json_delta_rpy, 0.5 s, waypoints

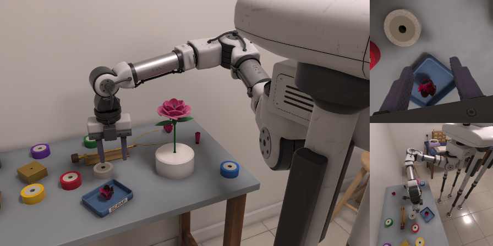R 670 175 92, 0 0 -100, -44 -90 1, 50. Base. Camera -34 492 588, 69 -56 -46, -63 -78 1

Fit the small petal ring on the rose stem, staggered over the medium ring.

{"arm": {"position": {"x": 97.3, "y": -164.9, "z": 23.8}, "rotation": {"roll": 0.2, "pitch": 0.1, "yaw": -11.2}}}
